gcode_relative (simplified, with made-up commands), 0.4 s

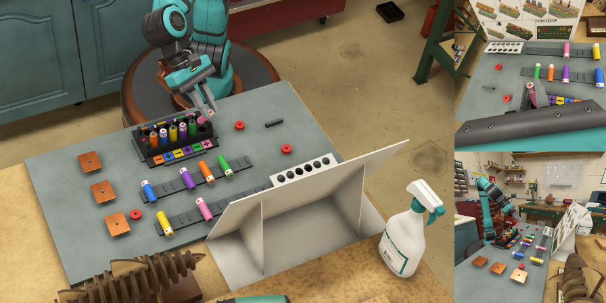R 647 -156 158, 60 35 -72, 50 -87 0, 18. Base. Camera 1774 -478 1411, -61 20 -77, 26 96 5

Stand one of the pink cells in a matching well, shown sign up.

G91 G1 X-2.6 Y0.1 Z-22.0 A0.9 B-1.4 C0.6 S14.9
